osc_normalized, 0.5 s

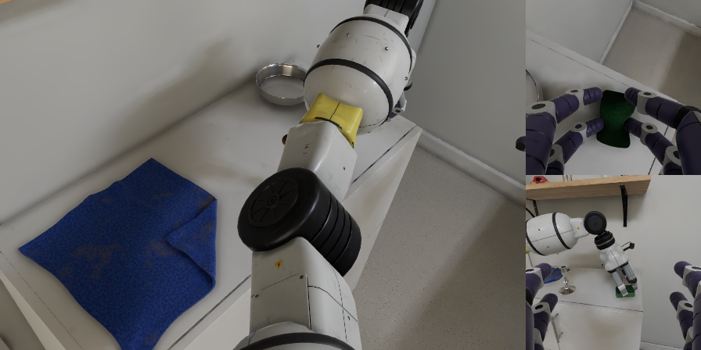R 709 -313 252, 72 69 -7, 69 -72 0, 202, tips 29 -117 235, 29 116 235, -29 116 235, -29 -116 235. L 994 -130 45, 35 -22 -91, -53 -85 0, 36, tips 29 31 235, 29 -31 235, -29 -29 234, -29 32 234. Camera 190 389 728, 65 -23 -72, -25 -96 7

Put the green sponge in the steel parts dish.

[0.002, 0.003, 0.000, 0.000, 0.000, 0.001, -1.00, 0.000, 0.000, 0.000, 0.000, 0.000, 0.000, 0.000, 0.000, 0.000, 0.000, 0.000, 0.000, 0.194, 0.348, 0.290, -0.043, -0.076, 0.260, 0.64, 0.000, 0.000, 0.000, 0.000, 0.000, 0.000, 0.000, 0.000, 0.000, 0.000, -0.011, -0.001]
